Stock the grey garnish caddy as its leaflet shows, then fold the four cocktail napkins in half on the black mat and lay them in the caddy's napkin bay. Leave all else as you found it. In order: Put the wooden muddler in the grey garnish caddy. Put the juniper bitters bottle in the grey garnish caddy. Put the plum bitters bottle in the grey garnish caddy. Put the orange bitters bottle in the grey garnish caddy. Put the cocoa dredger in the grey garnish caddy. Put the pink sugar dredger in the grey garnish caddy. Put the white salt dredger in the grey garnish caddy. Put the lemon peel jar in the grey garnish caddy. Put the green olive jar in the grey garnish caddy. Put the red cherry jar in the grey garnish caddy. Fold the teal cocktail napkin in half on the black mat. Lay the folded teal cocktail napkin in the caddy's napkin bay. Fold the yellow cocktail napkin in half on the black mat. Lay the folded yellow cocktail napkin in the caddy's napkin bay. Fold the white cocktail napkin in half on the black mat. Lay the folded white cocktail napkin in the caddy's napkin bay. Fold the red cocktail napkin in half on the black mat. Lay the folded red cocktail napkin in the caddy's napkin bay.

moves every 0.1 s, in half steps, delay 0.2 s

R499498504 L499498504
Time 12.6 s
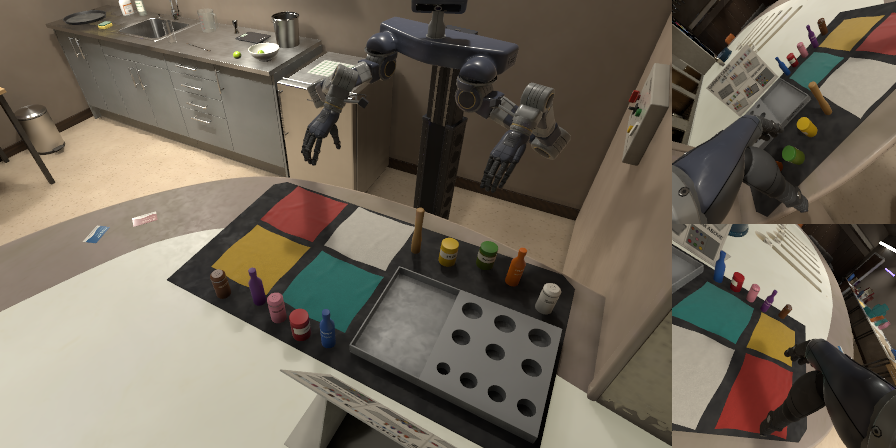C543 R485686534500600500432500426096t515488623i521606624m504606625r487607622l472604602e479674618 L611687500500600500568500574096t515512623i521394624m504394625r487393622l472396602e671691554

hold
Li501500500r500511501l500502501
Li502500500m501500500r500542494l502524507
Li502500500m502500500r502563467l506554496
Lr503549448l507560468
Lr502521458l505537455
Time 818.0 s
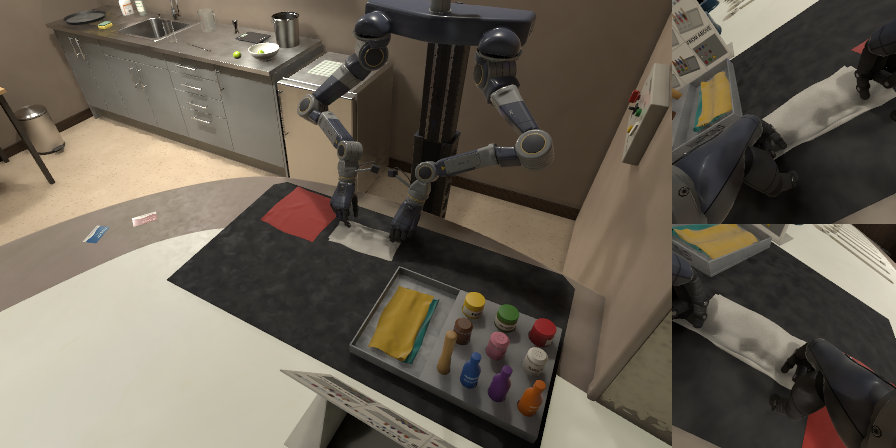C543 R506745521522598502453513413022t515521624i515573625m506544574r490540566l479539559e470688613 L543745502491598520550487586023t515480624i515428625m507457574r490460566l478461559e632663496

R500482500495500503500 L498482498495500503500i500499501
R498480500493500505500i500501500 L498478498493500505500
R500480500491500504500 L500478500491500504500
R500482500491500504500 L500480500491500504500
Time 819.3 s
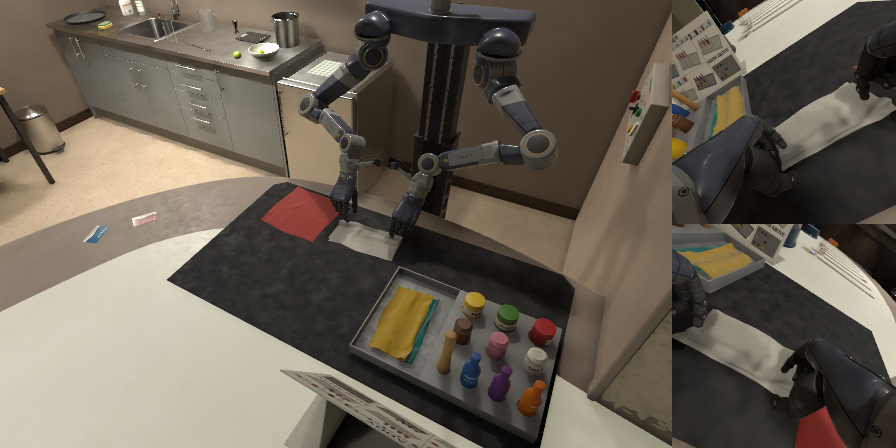C543 R505739519516598493452501412023t515521624i515573625m506544574r490540566l479539559e471688616 L542739500486598510550499587023t515480624i515427626m507457574r490460566l478461559e635664497

R497508507501500506500t500503500i500497500 L500510498496500497500t500497500i500505500m499500500r501500500l501500500
R497512507501500506500t501511497i501489497m500500498r500500498l500501499 L500512498495500495500t500493499i500506499r500500499
R497512506501498504500t500502499i500496499m500499500r500501500l500501500 L500512498t501484496i502515496m500500497r500500497l500500498
R497512504499500504500t501507498i501492498m500500498r500500498l500500499 L500512498t500501500i500498500m500500501r499500500l500500501
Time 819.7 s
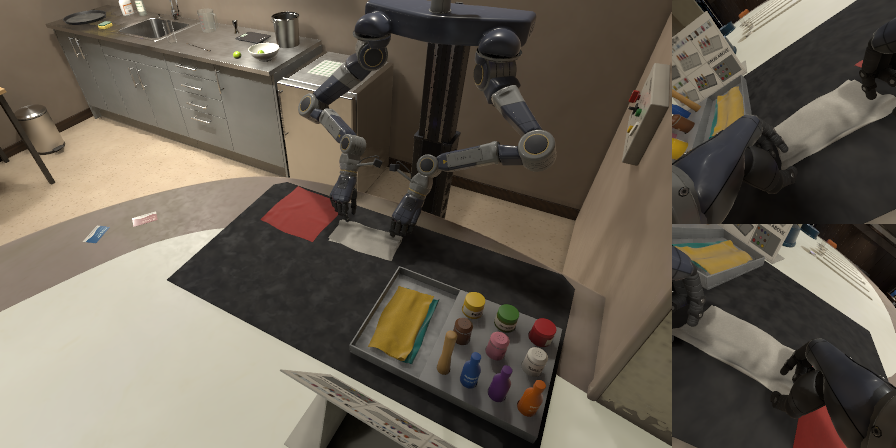C543 R504741520513599493452500412013t515527624i516566625m506544574r490540566l479539559e471689616 L542741499488599507550500586013t515474624i515434625m506457574r490460566l479461559e633664497

R500512502t499495502i499505502m500500501r500500501l500500501 L500512500498500500500r500500501l500500501
R502512502500500500500 L502510500r500500502
R500510502 L502510500i499497501
R500508500e497496495 L500510500
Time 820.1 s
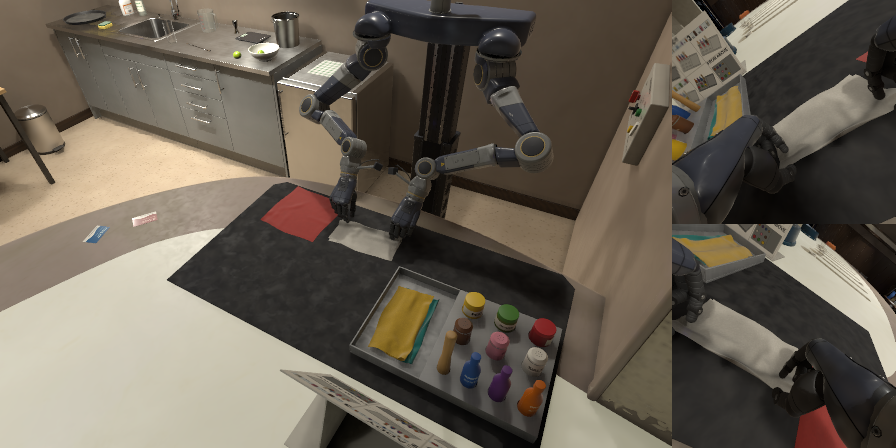C543 R504743520511599493452499412010t515529624i516564625m507544573r490540565l478539559e472689617 L542743499488599506550501586012t515472624i516434625m506457574r490460566l479461559e633666497

R500508500 L500508500
R500506500 L500506500
R500504502
R500502502 L500502502
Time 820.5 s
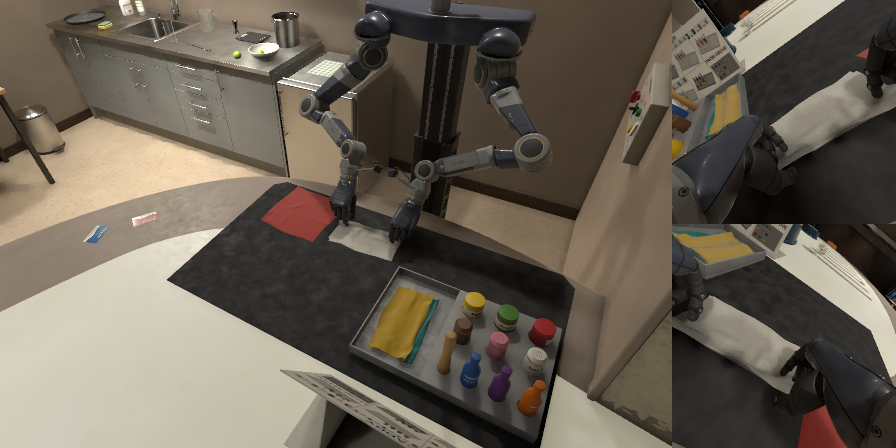C543 R503745520511599493453499412015t515526625i515567626m507544574r490540566l478539560e472689616 L542746498488599506550501587015t515475624i515432626m506457575r490460566l479461559e632667498

hold
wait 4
R502500502 L502500502
R502502502 L502502502
R502504502
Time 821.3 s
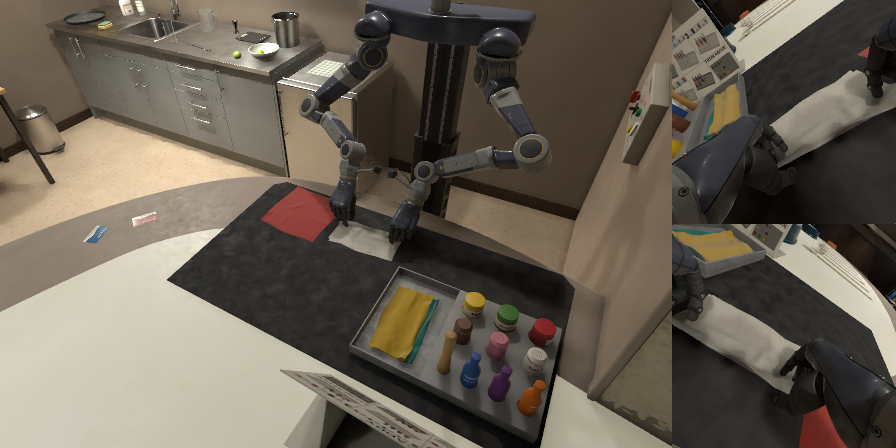C543 R503746520511599493453499412015t515526625i515567626m507544574r490540566l478539560e472689617 L542746498488599506550501586015t515475624i515432626m506457575r490460566l479461559e632667498

R502504500 L502502500
R502504502
R502506502
L502504502
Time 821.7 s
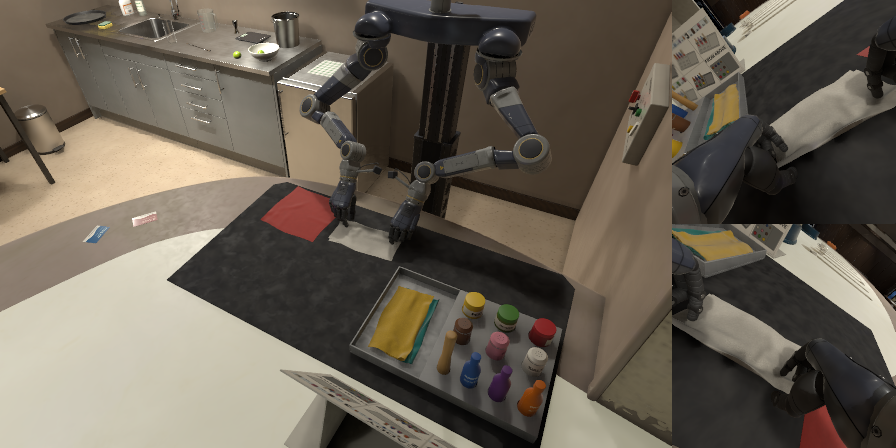C543 R503746520511599493453499412015t515526625i515567626m507544574r490540566l478539560e472689617 L542746498488599506550501586015t515475624i515432626m506457575r490460566l479461559e632668498

R502504502i500501499
hold
Rt501500500
Ri500501500
Ri500500501
R500504500t501504500i500498501 Lt500496500i500504500
R498504498t500505500i500496500 L500504498i500505500
R499504496502500500500t500506500i500495500 L497504495502500498500t500496500i500506500
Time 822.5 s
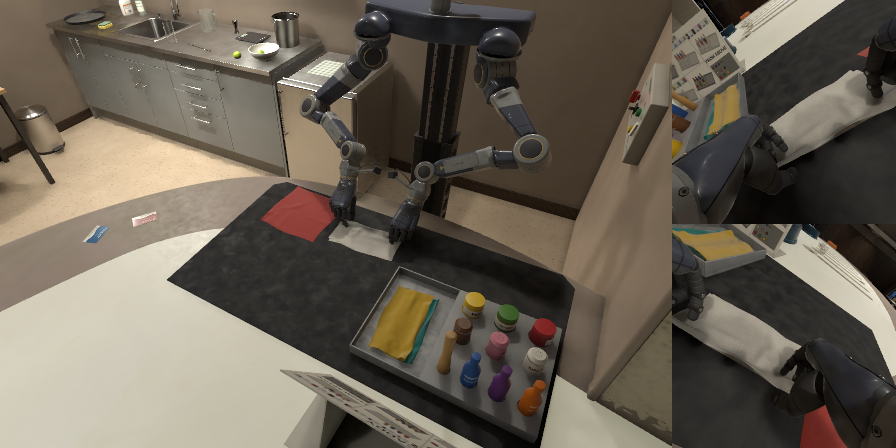C543 R503746520511599493453499412015t515526625i515567625m507544574r490540566l478539560e472689617 L542746498488599505550501586014t515474624i515433626m506457575r490460566l479461559e632668498

R496506491t500507500i500494500 L497504493t499496500i500505499
R494506491t501508498i500495499 L497504493502500498500
R495506493500500500500t502518495i502488496m500500498r500500498l501500498 L497504495t500501500
R495506493t501509498i500499500m499500500r500500501l501500500 L499504496t501491497i501511497m500500498r500500498l500500499
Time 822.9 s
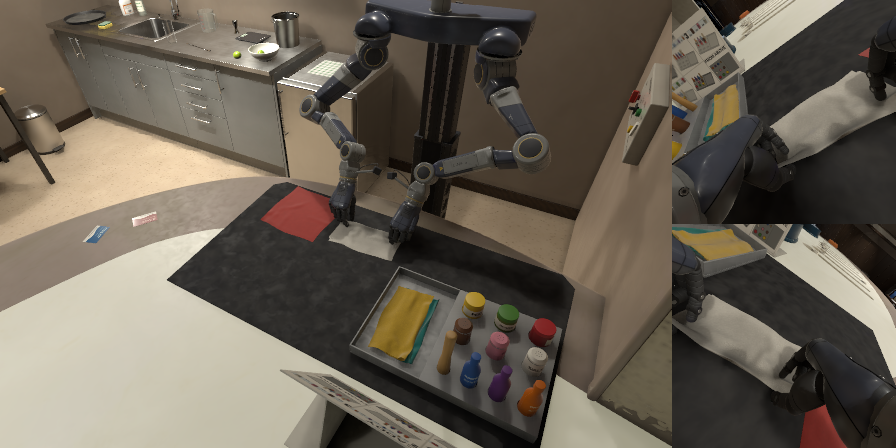C543 R503746519512599494453500412013t514525626i515562626m507544574r490540566l478539560e472689615 L541746497488599506550501586007t515469624i515438625m506457575r490460566l479461559e632667498

R495504495t500505500i499503502m500500501r500500501 L498502498t502481493i503520493m500500497r500500497l500500497
Rt500501500i499502501m500500501r500500501 Lt503476491i504522491m500500497r500500497
Rt501509498i501493498m500500497r500500497l500500498 L500500502t501486495i502512495m500500497r500500497l501499497
Rt501511497i501492497 Lt501494499i501505499m500500497r500500497
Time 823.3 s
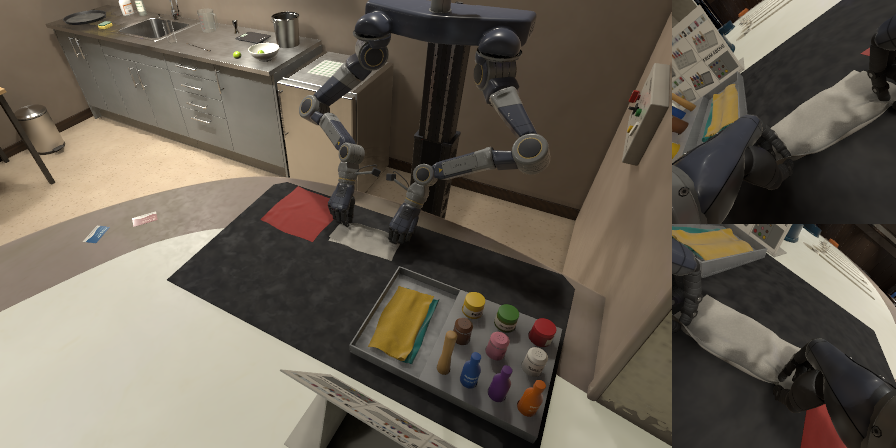C543 R502747518512599494453501412000t515535624i516556624m506544574r490540566l479539559e472689614 L540747496489599507550500586000t515462622i517448623m506457572r490460564l479461557e631667498

Rt501506498i501496499m500500497r500500497l501500497 Lt500499500i500500501m500500497r500500497l501499498
Rt500503499i500499500m500500497r500500497l501500498 Lt500500501i500499501m500500497r500500497l500500498
R498502500t500501500i500501501m500500497r500500497l500500498 Lm500500497r500499498l500500498
Rt500505499i500498499m500500497l500500498 Lt500496499i500503499m500499498
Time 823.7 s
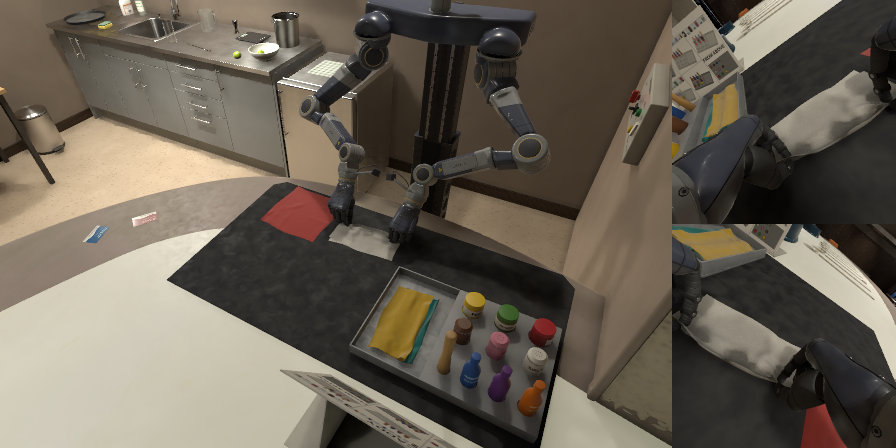C543 R502747518512599494453500412000t516538623i517553624m506544570r490540562l479539556e472689614 L540747496489599507550500587000t515463623i517448624m506457568r490460560l479460554e631667498

R500504500t501512496i502491496m500500497r500501498 L500502500t501491497i501508497m500499498r500499499l500499499
R500506502t501516494i502487495m500500497r500501498l500501498 L500504500t501488496i502511496m500499498r500499498l500499499
Rm500500497r500501498l500501498 Lt501486495i502512495m500500497l500499498
Rr499501498l500501498 Lt502485494i503513494m500500498r499499498
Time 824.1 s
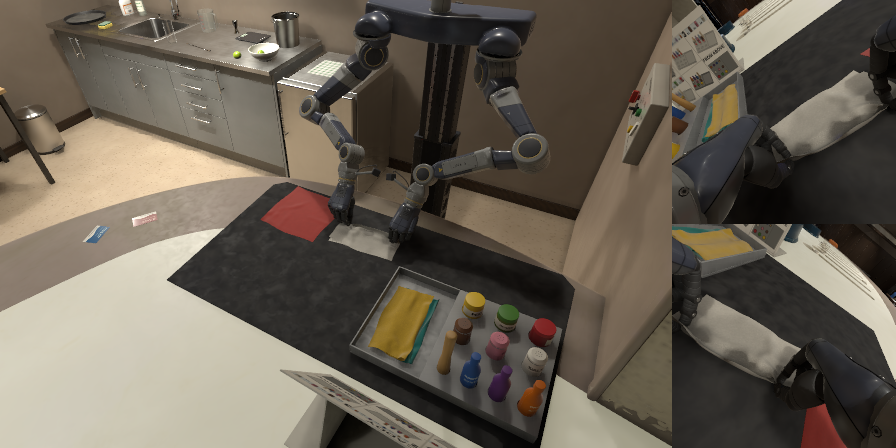C543 R502747518512599494453500412000t516539623i517550623m506544566r490541560l479540554e472689614 L540747496489599507550500586000t515463623i517448624m506455565r490459558l478459553e631667498

Rt502513495m500501498r499501498l500501498
Ri502490495r500501498 Lr499499499
R500500502t500500502i500502503m500499510r500499508l500498508 L500500500t501485495i499513494
hold
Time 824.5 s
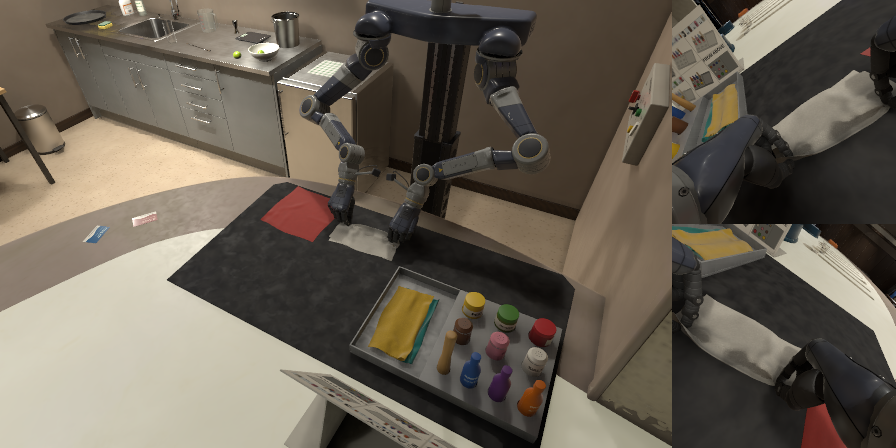C543 R502747518512599494453500412000t515540623i517549623m506545564r490542557l478541552e472689614 L540747496489599507550500586000t516462623i521449624m506455563r490458556l478458551e631667498

Rt500503501i500500501r500499507 Lm500500499
Rt500506500i500497499
Rt500507500
Rt500508499
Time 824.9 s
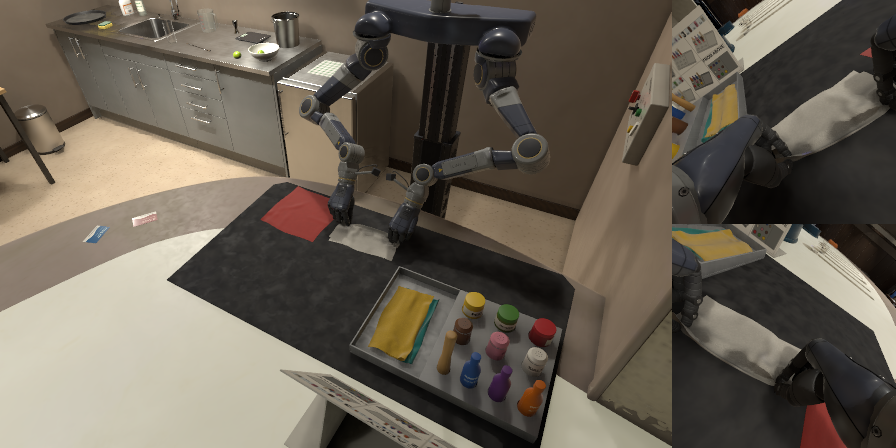C543 R502746518512599494453500412000t515539625i517551625m506543574r490540566l478539560e472689614 L540747496489599507550500586000t514462623i518448624m506455563r489458556l478458551e631667498

Rt501510496i501492497l501500499
Rt502518493i503484493m500500497r500500497l501500497
Rt503524490i504479490
Rt503524491i504480491m500500497r500500497l501500497
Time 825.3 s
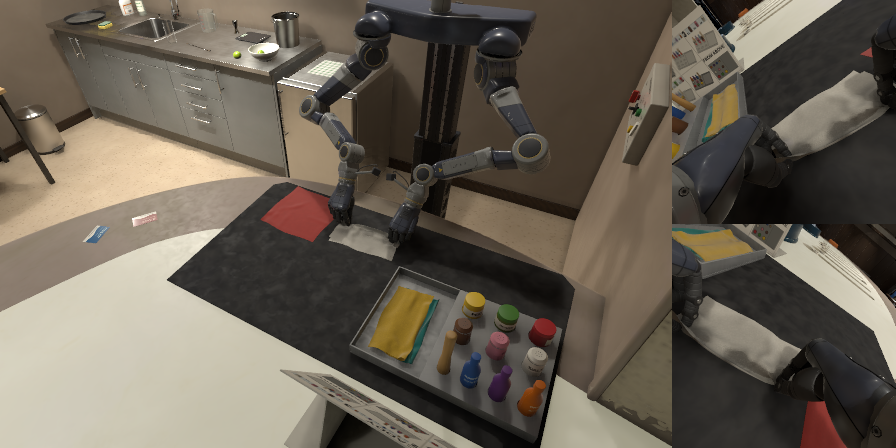C543 R502746518512599494453500412000t514540626i517550625m506543574r490540566l479539559e472689614 L540747496489599507550500586000t514461623i518448624m506455563r489458556l478458551e631667498

Rm500500497r500500497l501500497
Rm500500497
Rm500500497r500500497l500500498
R498502502m500500497r500500497l500500498 L500498502
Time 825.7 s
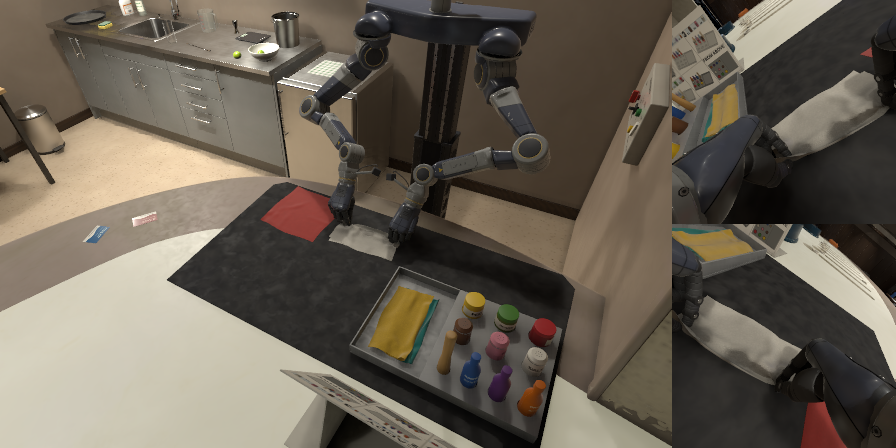C543 R503746518512599494453500412000t514541626i517549625m506543569r490540561l479539555e472689614 L540747496489599507550500586000t514461623i518448624m506455563r489458556l478458551e631667498

R498500502m500500497l500500498 L500496502
R498496500m500500497r500501498l500501498 L500492502t503488496i501512495
R498492500m500500497 L500488502t502494498i500506498r500499499
R500488502m500501498l500501499 L500486502t502495499i500505499
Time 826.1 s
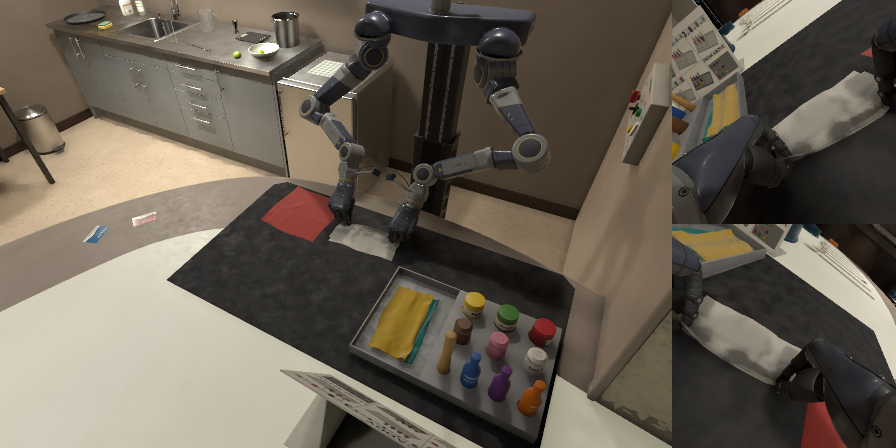C543 R502746518512599494453501412000t513541625i517550625m506544566r490540558l479539553e472689614 L540746496489599507550500587000t514461623i518448624m506455563r489458556l478458551e631667498

R502486502r499501499l500501499 L502486502
R502488502t504521492i504482492m500501499l500501499 L502488500i500505498
R502492502t504523492i504480491r500501499l500501499 L500492500t502493498i500506498
R500494502r500502499
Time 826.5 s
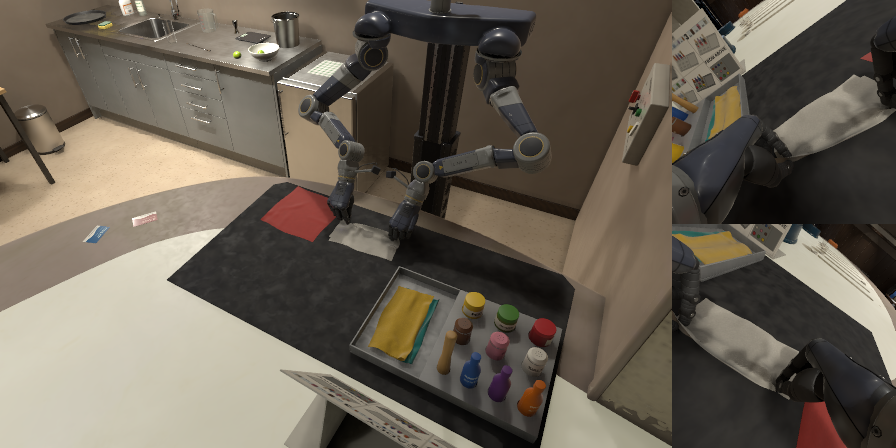C543 R502744518512599494453500412000t513541625i517550625m506544563r490541557l478541551e471689614 L540744496489599507550500586000t513463624i517448625m506455562r490457556l478458551e632666497

Rt504523491
Rt503504499i500501500m500500501
Rt503502499m500499505r500499504l501499503
Rt503506498i501497499m500499507r500498506l501498505
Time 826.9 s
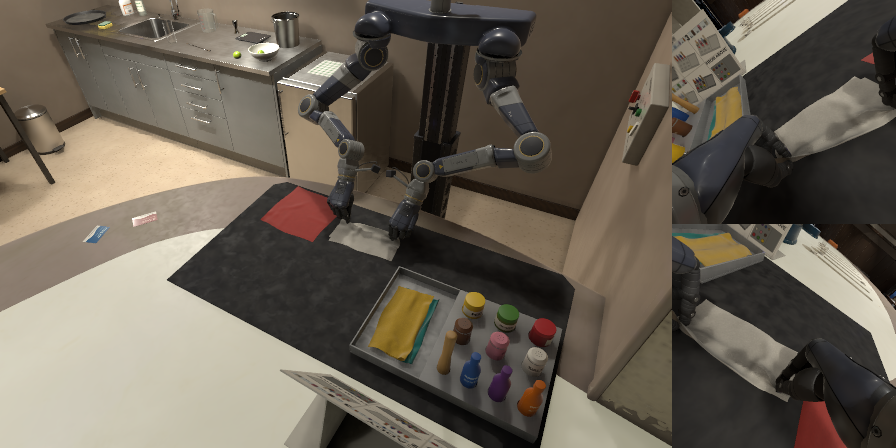C543 R502743518512599494453500412000t512541626i517549625m506545563r490543556l478541551e471688614 L540743495489599507550500586000t513463624i517449625m506455562r490457556l478458551e632665497

Rt502506498
R502500500
Rt501505498
hold
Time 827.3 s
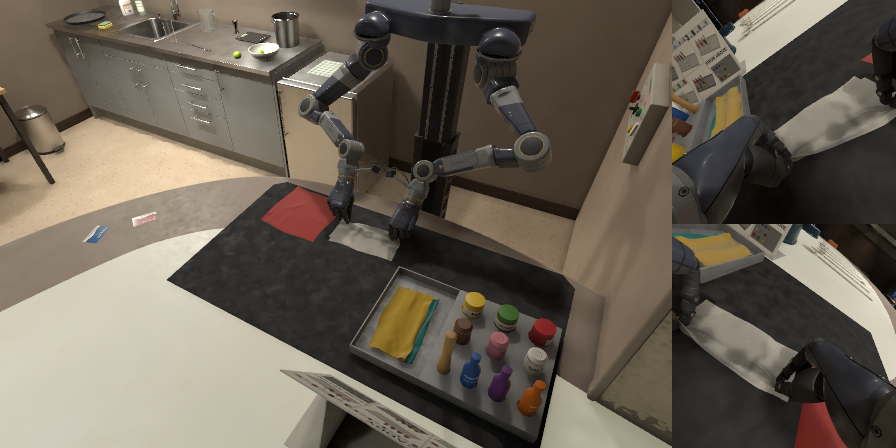C543 R502743518512599494453500412000t514541625i517552626m506544569r490541562l479539556e471688614 L540743496489599507550500586000t513463624i517448625m506455562r490457556l478458551e632665497

hold
L502498502
Rm500500499r500500499
hold
Rl500501499
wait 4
Ri501496499
Rt501505498
Rt501504498i500497499
hold
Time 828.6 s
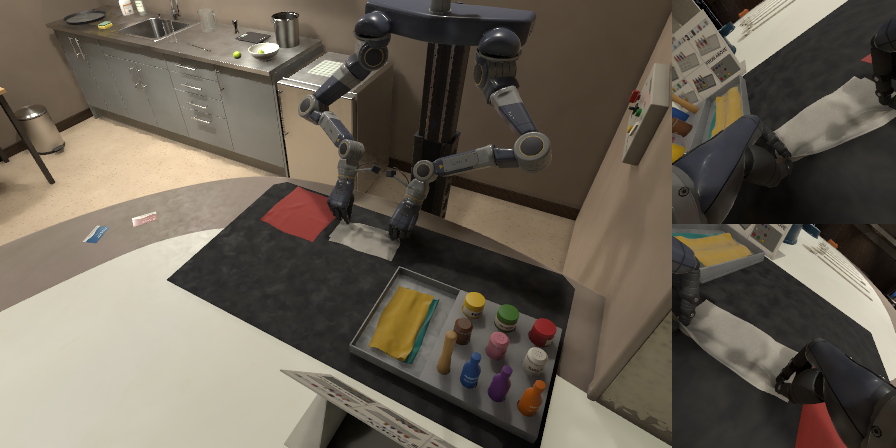C543 R502743517512599494453500412000t514541625i518552626m506544569r490541561l478540555e471688614 L540743496489599507550500586000t513463624i517448625m506455562r490457556l478458551e632665497

Ri500498499l501500501
Rt501504499i500501500m500500501r500500501
Rt501503499i500502500m500500502r500500502l500499502
Rt501502499i500503501m500500503r500499503l500499502
Rm500500503l500499502
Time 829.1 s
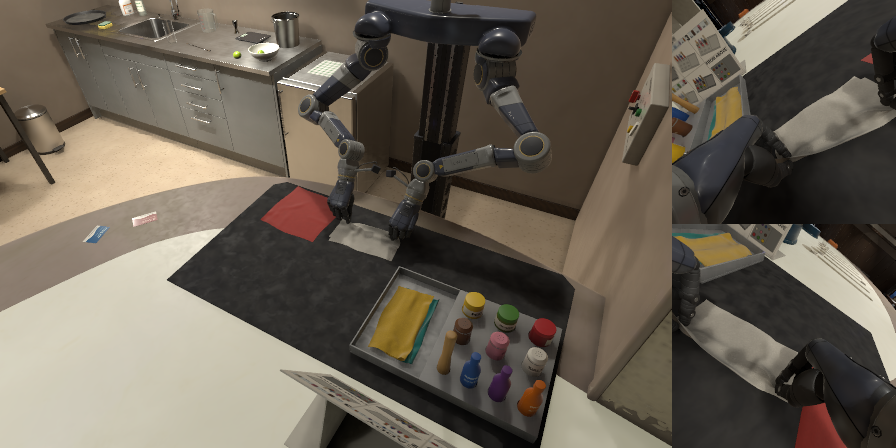C543 R502743517512599494453500412000t513539625i518549625m506544569r490541561l479540555e471688614 L540743496489599507550500586000t513463624i517448625m506455562r490457556l478458551e632665497

Rt501505498i500501500r500500502
Rt501508497i501495498m500500499r500501500
Rt501510497i501493497m500500497r500500497l501501498
R502498502t502507498i501498499r500500498l501500498
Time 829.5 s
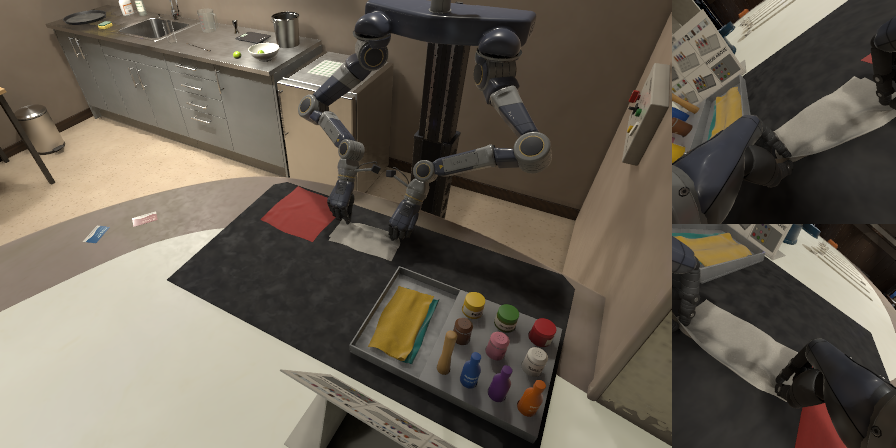C543 R502743517512599494453500412000t514540624i518551626m506544572r490540564l479539558e471688614 L540743496489599507550500586000t513463624i517448625m506455562r490457556l478458551e632665497

R504496503498500500500t501498499i499507501m500499500l500500499 L502496500
R506494503496500497500t501486500i498520503m500500503r500500502l500500502 L500492500
R509490504t501482500i498523502m500500504l500500503 L500488500
R512490502496500497500i498520500r500500502l500500502 L500484500
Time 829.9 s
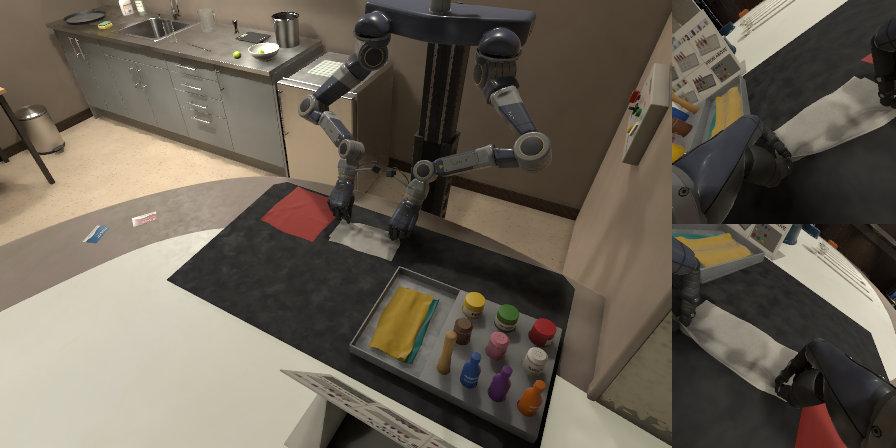C543 R502743517512599493453500412000t514538624i518551625m506543570r490541562l479539556e471689615 L540743495489599507550500587000t513463624i517448625m506455562r490457556l478458551e632665497

R514492501497500495500t500493500i498512499m500500502r500500502l500500502 L498484498
R512494502497500495500t500499500i499503498l500500501 L498486498
R512496500497500495500i499499499 L498488500e495486493
R510498500497500495500i500497499 L500488500
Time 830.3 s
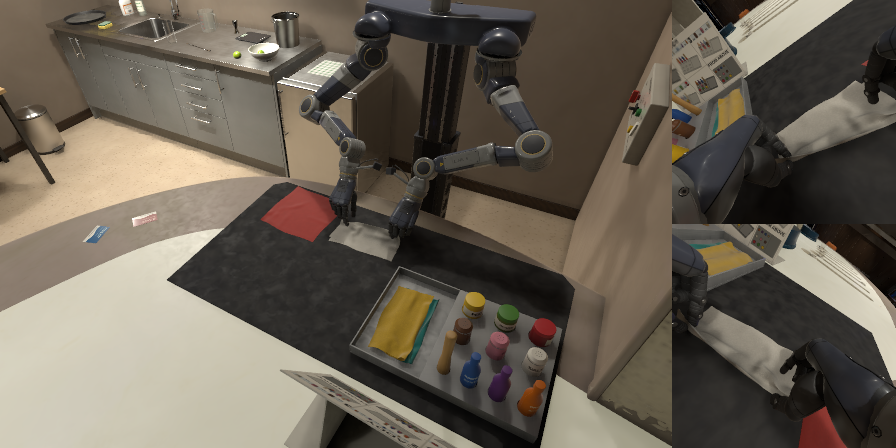C543 R504741517515599491453499412021t514522624i516573627m506543574r490540565l479539559e472689615 L540740495489599507550500586000t513463624i517448625m506455562r490457556l478458551e632664496

R508500500 L500490500
R506500501498500498500i500499500
Rt501501500
hold
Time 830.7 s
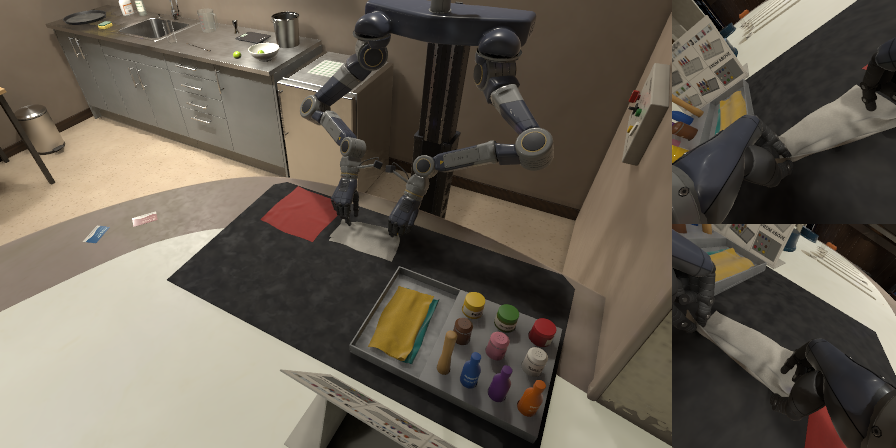C543 R506741517517598489453499412020t514522624i515571626m506543574r490540566l479539560e472690616 L539738494489599507550500586000t513463624i517448625m506455562r490457556l478458551e631661495

hold
R504502503500504500500t500499500i500499499
R506506503500508500500t500504500i500494499m500500499l500500499
R506510501498512500500t500502500i500499500m499500500l501500500
R508512501498514498500t500504500i500497500m500500499
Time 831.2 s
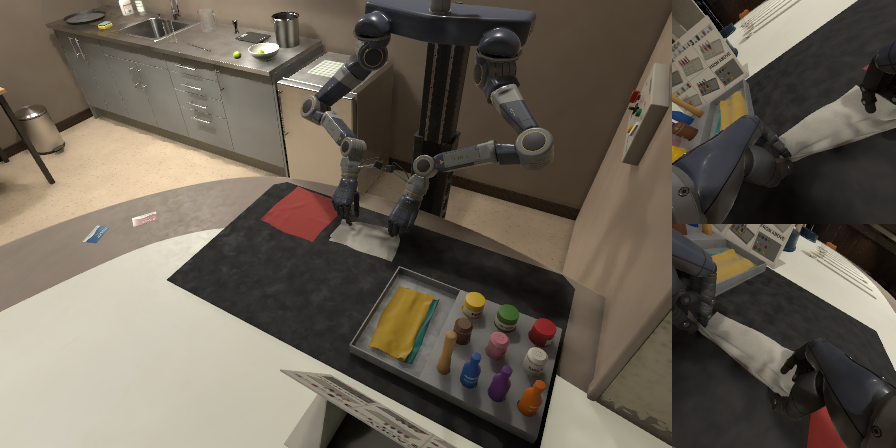C543 R507741517518598489451499413019t515523624i515570625m506543574r490540566l479539560e474691616 L539738494489599507550500586000t513463624i517448625m506455562r490457556l478458551e631661495

R506512501t501510498i501490498m500500497r500500497l500500498
R502510500t500501500i500499500m500500501r499500500l499500500e503502496
R500508502t499497501i499504501m500500502r500500501l500500501e499498496
R502508502e500500498
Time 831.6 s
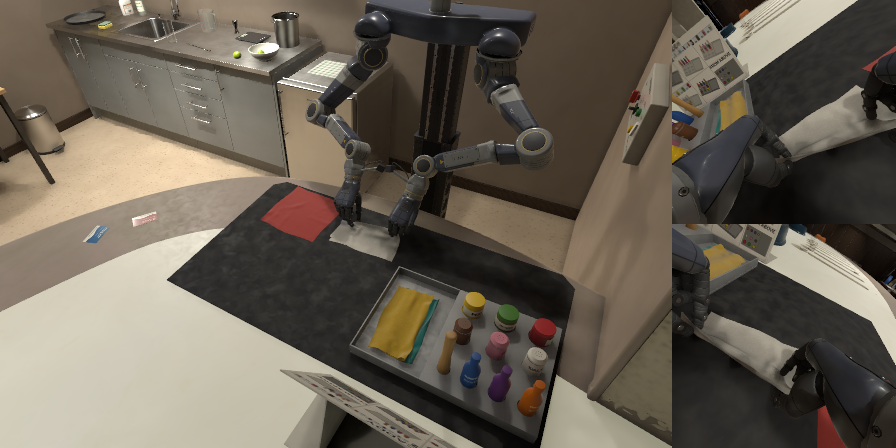C543 R508744517518597487445499417011t515528624i516565625m506543573r490540565l479539559e477694617 L539738494489599507550500586000t513463624i517448625m506455562r490457556l478458551e631661495

R502506502e500500498
R502504502t500499500 L502498502
hold
hold
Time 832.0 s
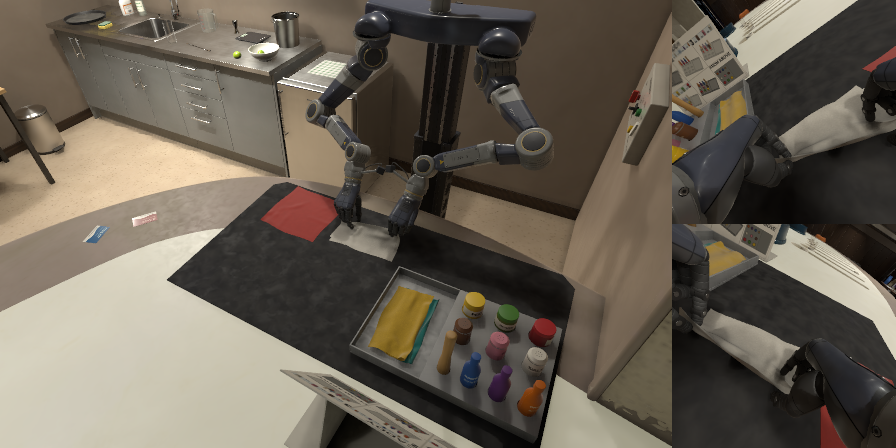C543 R508746517518597487445499417015t515526625i515568626m506543575r490540566l479539560e477694616 L539738494489599507550500586000t513463624i517448625m506455562r490457556l478458551e631661495

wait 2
R502500502
R502502502
R500504502
R500504502
hold
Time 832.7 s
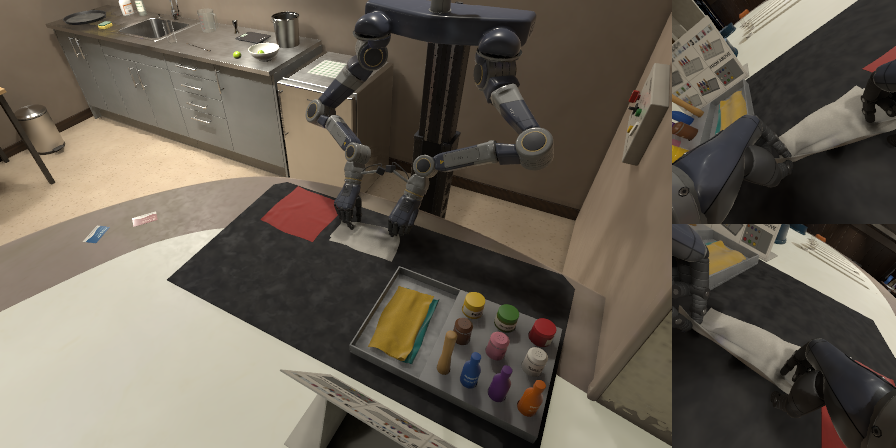C543 R508746517518597487445499417016t515525624i515568626m506543575r490540566l479539560e477694616 L539738494489599507550500586000t513463624i517448625m506455562r490457556l478458551e631661495

Ri500500499
hold
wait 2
R498504500t500504500i500498501
R497504495502502498500t500505500i500497501
